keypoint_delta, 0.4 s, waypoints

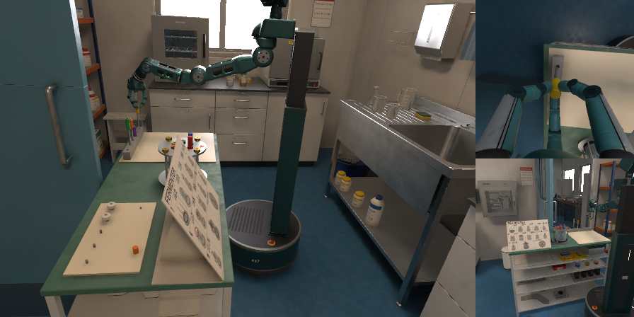R -531 476 1622, -7 100 0, 94 7 -35, 13, tips 0 -13 151, 13 8 152, -14 8 151. Base. Camera 655, 2 43 90, 100 -5 0

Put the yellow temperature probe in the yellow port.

R551427375513502490491500505t500513493i482490488m518490489
